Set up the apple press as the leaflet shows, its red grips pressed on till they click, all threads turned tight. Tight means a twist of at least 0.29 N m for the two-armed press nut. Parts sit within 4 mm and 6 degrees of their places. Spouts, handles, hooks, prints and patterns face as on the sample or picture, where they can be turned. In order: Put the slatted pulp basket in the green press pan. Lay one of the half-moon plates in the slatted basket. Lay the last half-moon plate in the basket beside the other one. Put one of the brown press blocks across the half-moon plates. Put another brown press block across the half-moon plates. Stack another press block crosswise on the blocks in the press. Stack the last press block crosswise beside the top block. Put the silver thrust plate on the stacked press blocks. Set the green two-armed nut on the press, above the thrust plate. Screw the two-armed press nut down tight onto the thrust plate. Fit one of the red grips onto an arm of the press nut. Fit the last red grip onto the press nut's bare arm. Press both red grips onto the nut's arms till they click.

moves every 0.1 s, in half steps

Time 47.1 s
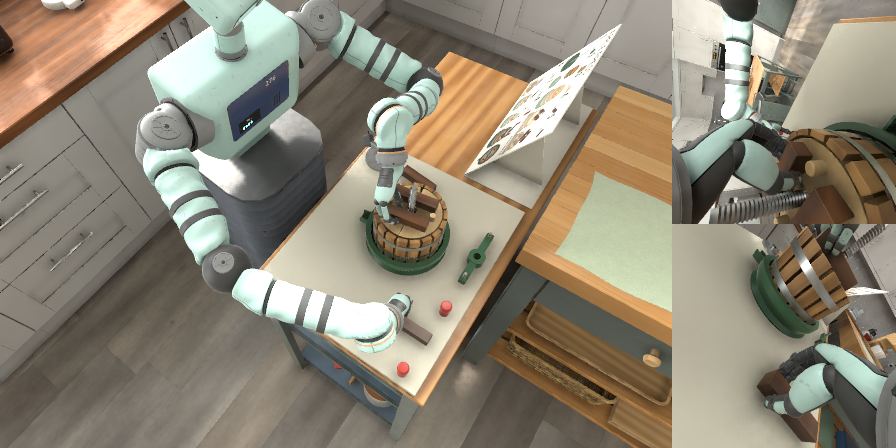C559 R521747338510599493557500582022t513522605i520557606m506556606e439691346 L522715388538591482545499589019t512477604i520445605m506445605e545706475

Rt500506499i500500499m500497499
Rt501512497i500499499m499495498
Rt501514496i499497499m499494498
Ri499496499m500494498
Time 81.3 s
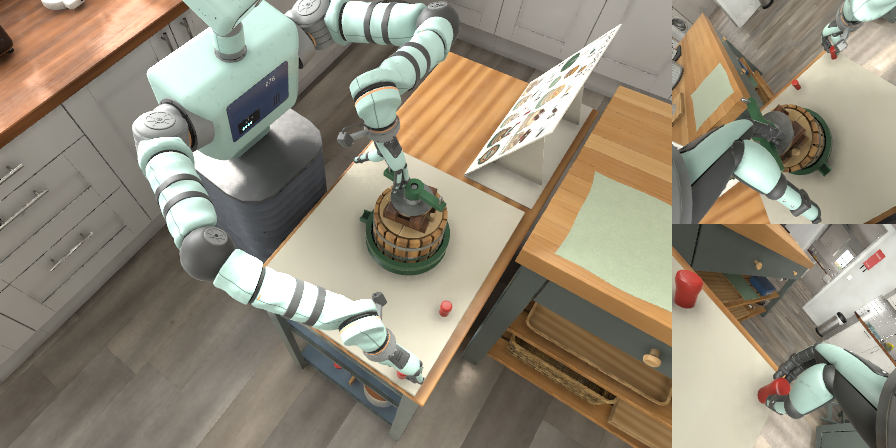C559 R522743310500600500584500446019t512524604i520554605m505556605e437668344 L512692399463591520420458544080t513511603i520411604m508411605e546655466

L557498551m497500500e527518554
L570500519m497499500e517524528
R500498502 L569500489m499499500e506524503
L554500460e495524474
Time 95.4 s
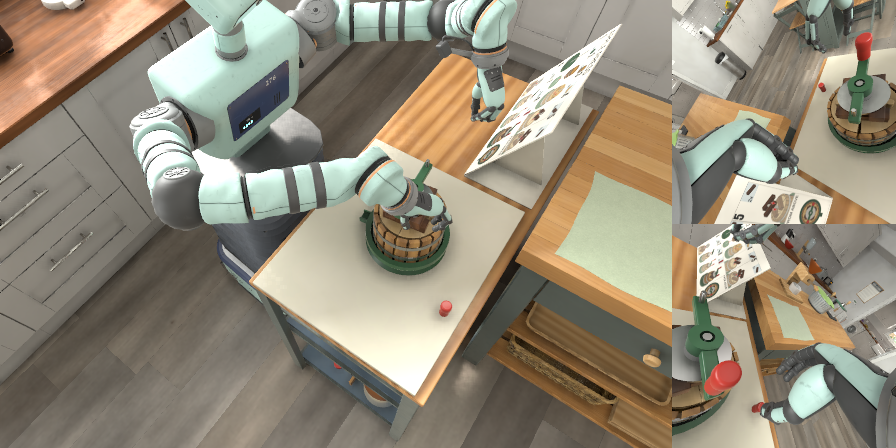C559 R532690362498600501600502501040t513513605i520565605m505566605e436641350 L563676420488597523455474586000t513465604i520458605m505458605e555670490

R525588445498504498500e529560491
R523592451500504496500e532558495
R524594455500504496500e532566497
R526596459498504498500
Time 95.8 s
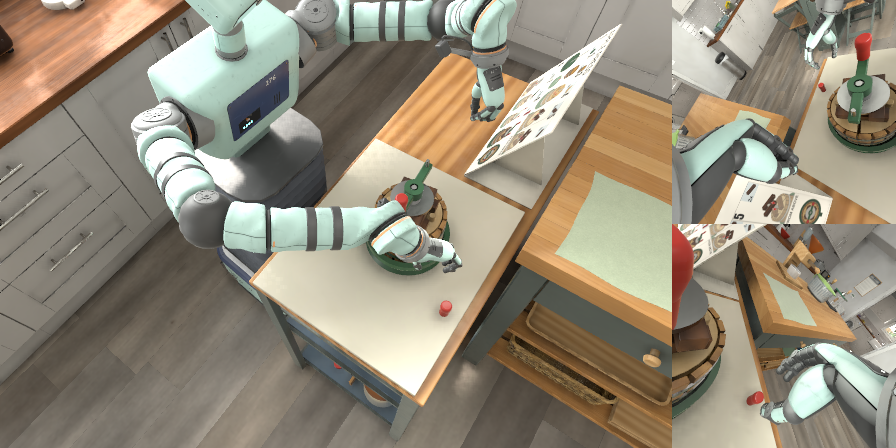C559 R538710350499600501600501498040t513513605i520565605m505566605e442654349 L563676421488597523455474586000t513465604i520458605m505458605e555670490

R533598465498504498500
R537598472498504498500
R534582483498504498500
R525554493
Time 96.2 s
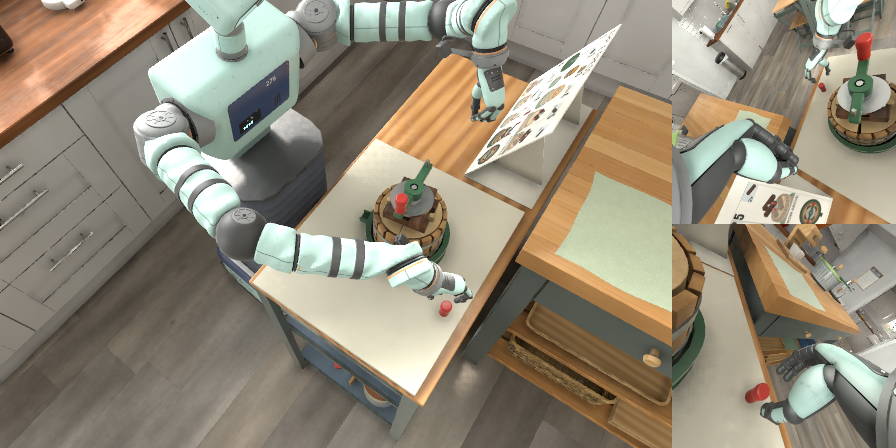C559 R546731344499600500600501495040t513513605i520565605m505566605e451670353 L563676420488597523455474586000t513465604i520458605m505458605e555670490

R512528499
R502510502
R498500502500500498500
hold
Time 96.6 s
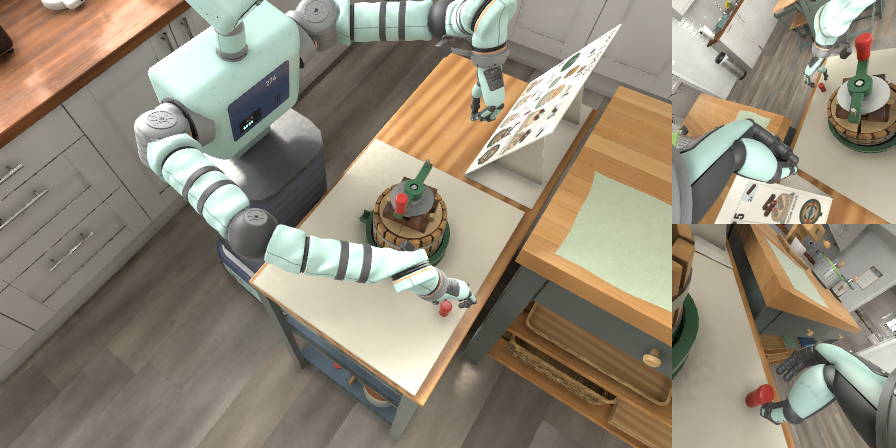C559 R548735343500600500600500495040t513513605i520565605m505566605e454674355 L563676421488597523455474586000t513465604i520458605m505458605e555670490

hold
R496510502
R496524504t500504500i500497500m500497500
R496526502t500506500i500495500m500495500
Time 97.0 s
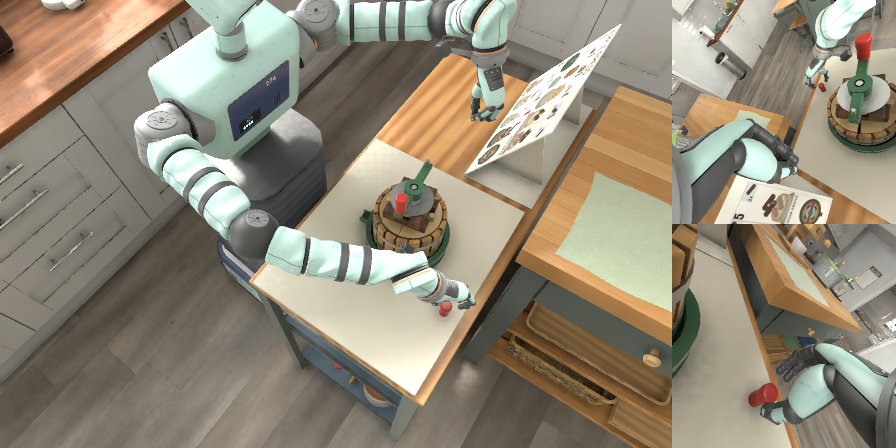C559 R548738343500600500600500495039t513514605i520565605m505565605e454676355 L563676421488597523455474586000t513465604i520458605m505458605e555670490

R496522500i500495500m500495500
R494516503500500498500t500505500i500495500m500495500
R496508502t500505500i500495500m500495500
R496502502t500505500i500495500m500495500
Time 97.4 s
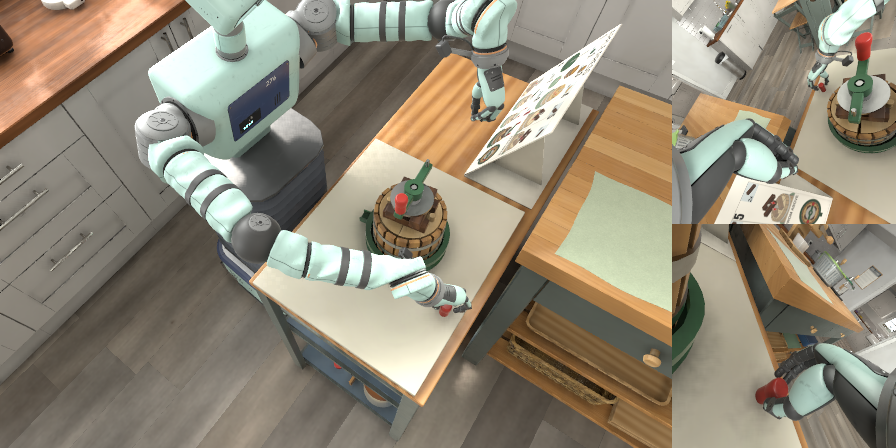C559 R548742343501600500600499495026t513520605i520558605m505559605e454679355 L563676420488597523455474586000t513465604i520458605m505458605e555670490

Rt500505500i500495500m500495500
Rt500505500i499495500m500495500
Rt500501500i499498500m500499500
Rt500505498i499498499m500499499
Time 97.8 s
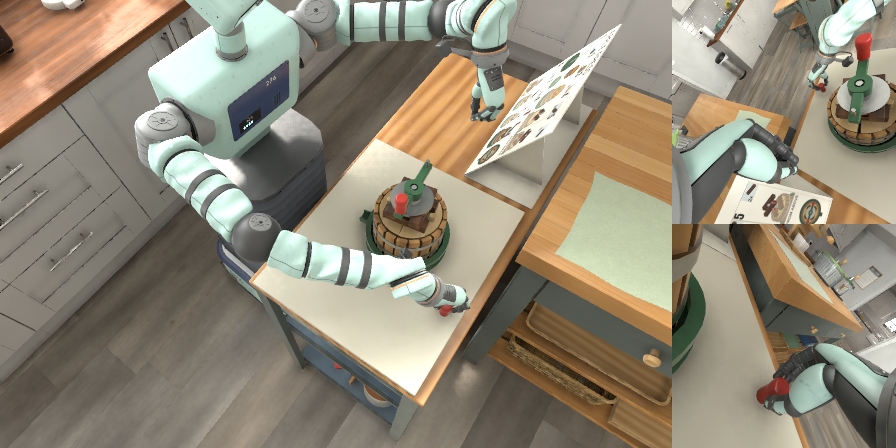C559 R548743343501600500600499495021t513522605i520555606m505555606e454679356 L563676421488597523455474586000t513465604i520458605m505458605e555670490

Rt501510497i499497499m500497498
Rt501513496i499495498m500495498
R496494502t501511497
R496484502i500494498m500494498
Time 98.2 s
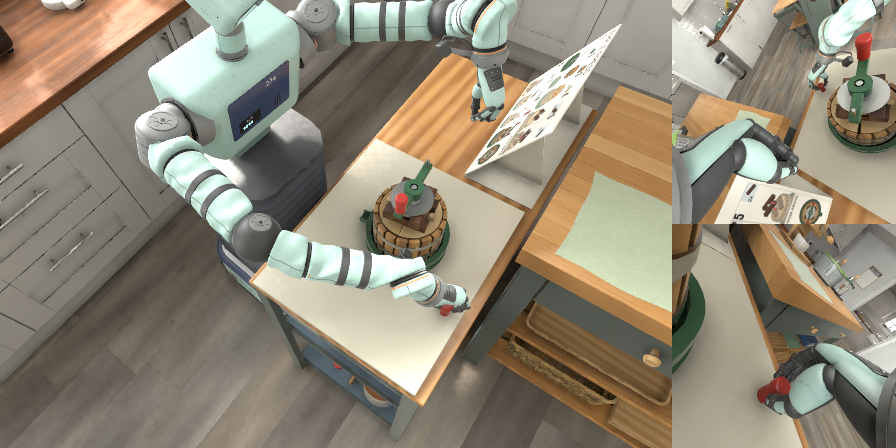C559 R548742343501600500600499495019t513524604i520555605m505555605e454679355 L563676420488597523455474586000t513465604i520458605m505458605e555670490

R496468500e502482502
R494442501
R492418503
R491402509
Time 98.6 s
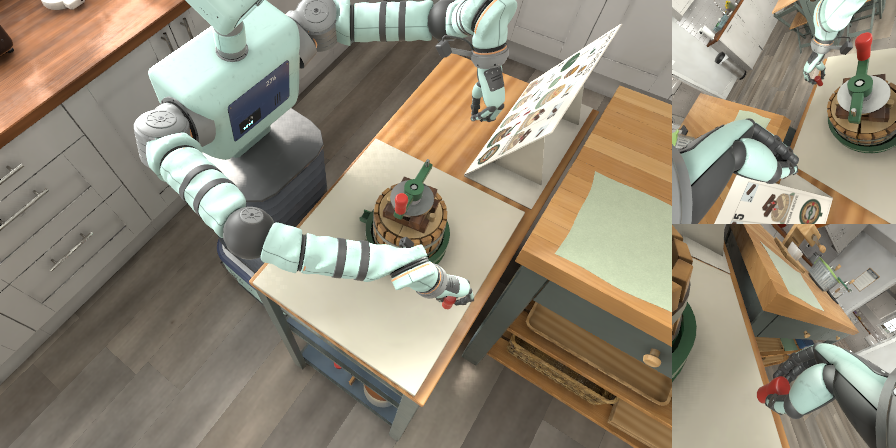C559 R547729344501600500600499495018t513524604i521554605m505555605e453671354 L563676420488597523455474586000t513465604i520458605m505458605e555670490

R489394515
R487394527e488434501
R484400544
R482410560
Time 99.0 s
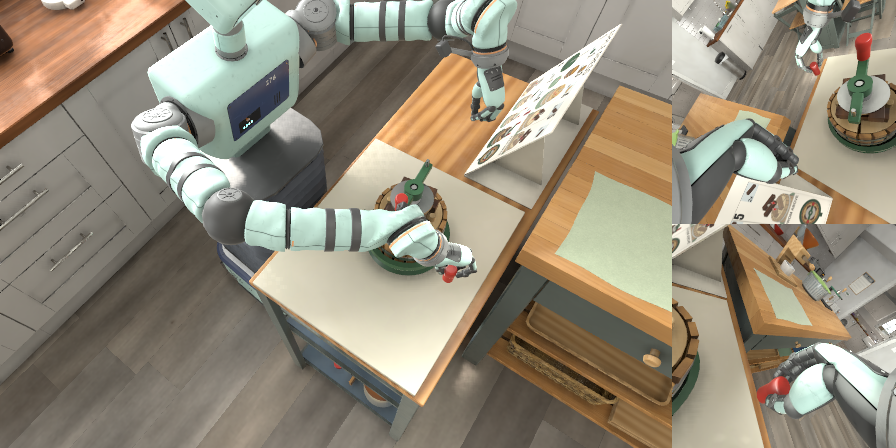C559 R545707351501600500600499495018t513524604i521554605m505555605e448656353 L563676420488597523455474586000t513465604i520458605m505458605e555670490

R481420574
R482430582
R481438590
R481442592
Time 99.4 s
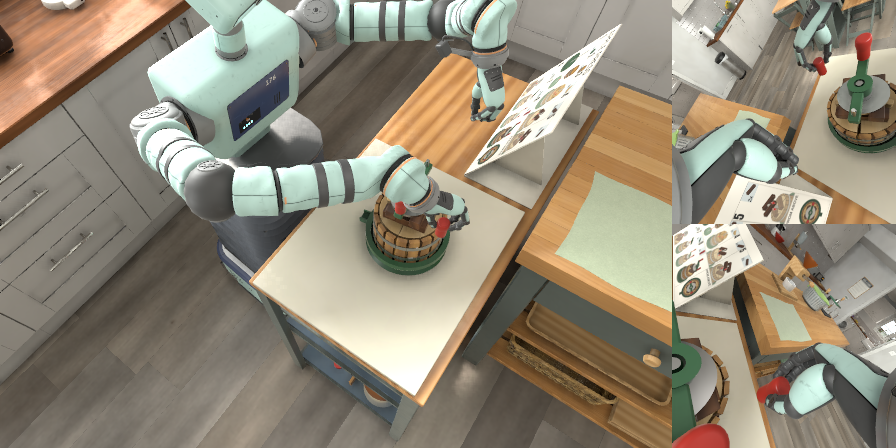C559 R541692370501600499600499495018t513524604i521554605m505555605e445642356 L563676420488597523455474586000t513465604i520458605m505458605e555670490

R483446594e504446536
R484452598
R486456602
R488464604
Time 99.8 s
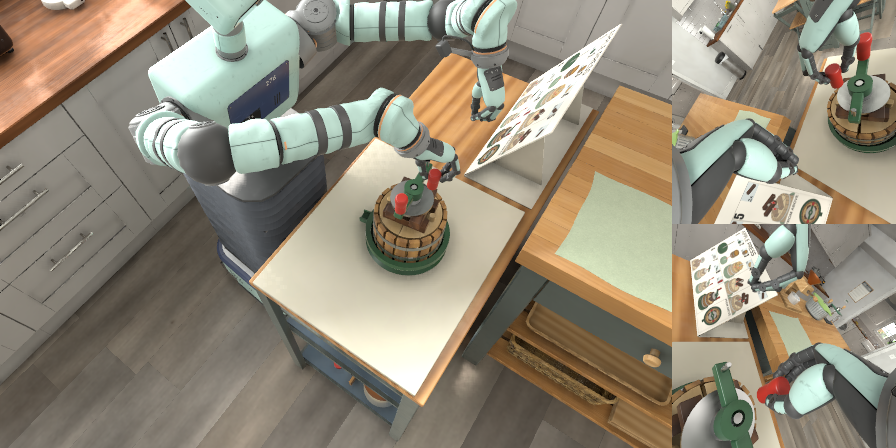C559 R539682391501600500600499495018t513524604i521554605m505555605e446630364 L563676421488597523455474586000t513465604i520458605m505458605e555670490

R490474599
R493486571
R496494539
R495496515
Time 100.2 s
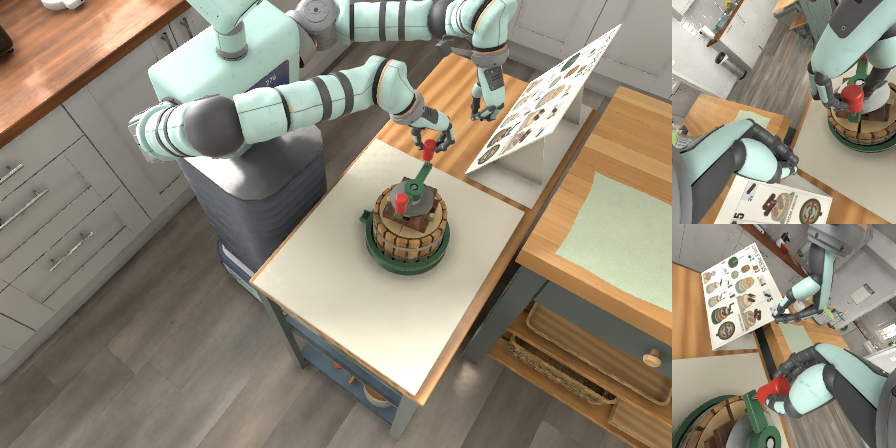C559 R538680405501600500600499495018t513524604i521554605m505555605e448625372 L563676421488597523455474586000t513465604i520458605m505458605e555670490

hold
R496498498
R496498500
hold
R500500500
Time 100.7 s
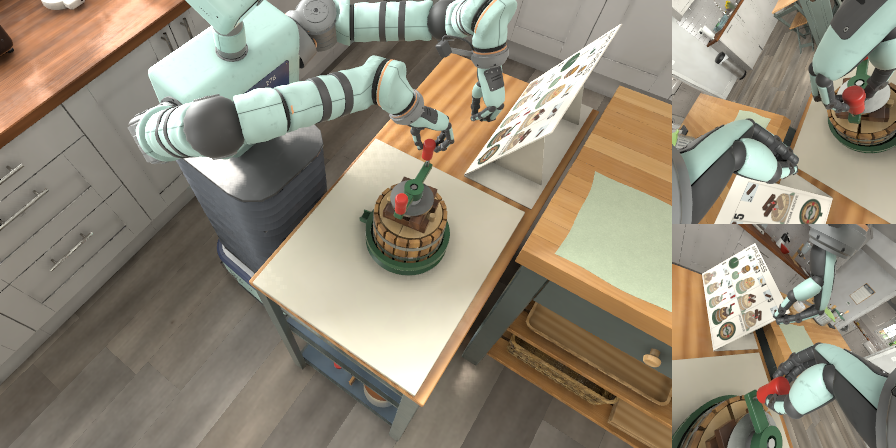C559 R538680405501600500600499495018t513524604i521554605m505555605e448625372 L563676421488597523455474586000t513465604i520458605m505458605e555670490

R502506496
R500512496500500498500
R498514498
R496514500
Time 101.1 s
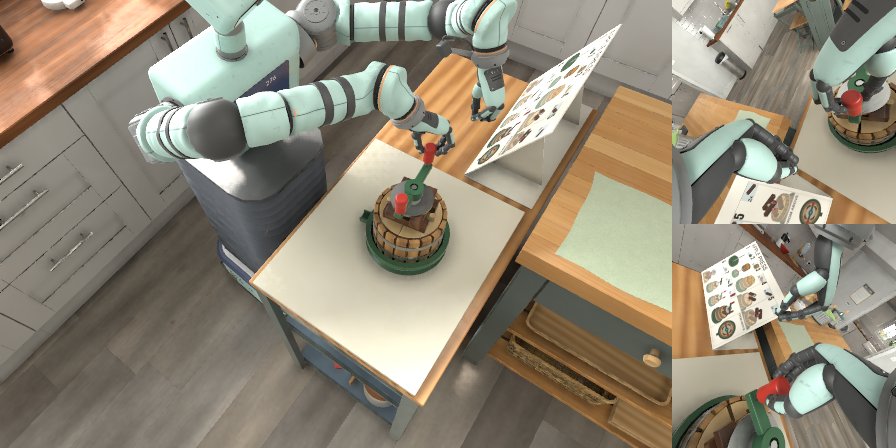C559 R539683405501600500600499495018t513524604i521554605m505555605e449626372 L563676421488597523455474586000t513465604i520458605m505458605e555670490

R496514500
R496514500
R496512500
R496506500
